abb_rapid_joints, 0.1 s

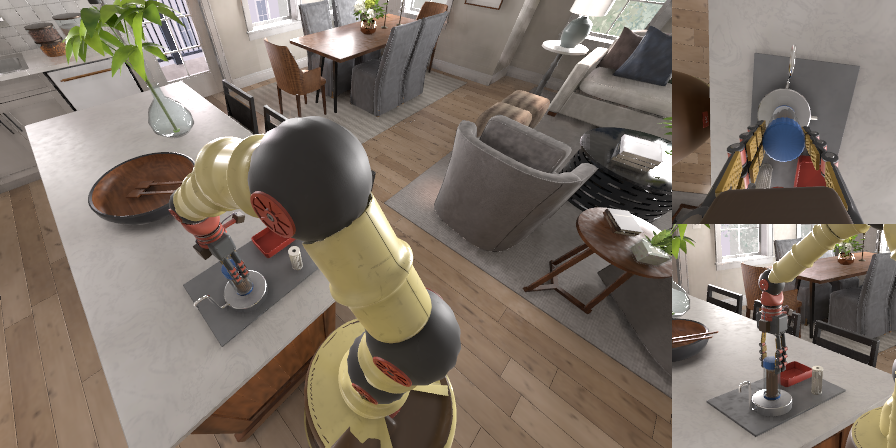R joints -8 -3 30 102 0 50 -88, 502 71 169, 0 0 -100, 99 11 0, 56. Torso joints 266. Camera 28 136 837, 43 -46 -77, -73 -68 0
MoveAbsJ [-8.4,-2.5,30.5,102.2,0.0,50.0,-87.8], vmax, fine, tool0;
g_MoveTo 56.3;
Set_torso [266.3];

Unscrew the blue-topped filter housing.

MoveAbsJ [-8.5,-2.9,30.6,102.5,-0.2,49.1,-114.6], vmax, fine, tool0;
g_MoveTo 47.1;
